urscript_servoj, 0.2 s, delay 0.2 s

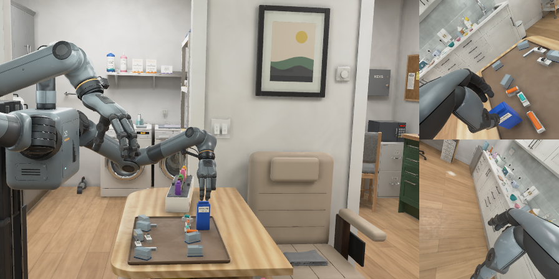R joints 93 145 -69 121 -81 81 -147, 349 -454 1260, 0 1 -100, 83 -56 0, 96, tips 17 -13 122, 29 106 123, 6 107 125, -18 107 121. L joints 40 38 -21 95 81 -88 -42, 586 126 1001, -2 -3 -100, -11 99 -3, 34, tips 16 -21 123, 26 -72 125, 6 -72 125, -13 -40 66. Torso joints 697. Base. Camera 521 -1506 1424, 5 99 -13, 100 -5 3
servoj([1.6317, 2.5331, -1.2070, 2.1113, -1.4134, 1.4099, -2.5652]) # right
rq_move(0) # right
set_thumb([0.017, -0.013, 0.122]) # right
set_index([0.029, 0.106, 0.123]) # right
set_middle([0.006, 0.107, 0.125]) # right
set_ring([-0.018, 0.107, 0.121]) # right
servoj([0.6999, 0.6574, -0.3744, 1.6617, 1.4217, -1.5385, -0.7251]) # left
rq_move(164) # left
set_thumb([0.016, -0.021, 0.123]) # left
set_index([0.026, -0.072, 0.125]) # left
set_middle([0.006, -0.072, 0.125]) # left
set_ring([-0.013, -0.040, 0.066]) # left
set_torso([0.697])
set_base([0.000, 0.000, 0.0000])

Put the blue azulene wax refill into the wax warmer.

servoj([0.6887, 0.6558, -0.3764, 1.6612, 1.4142, -1.5261, -0.7317]) # left
set_thumb([0.017, -0.021, 0.124]) # left
set_base([0.000, 0.000, 0.0004])
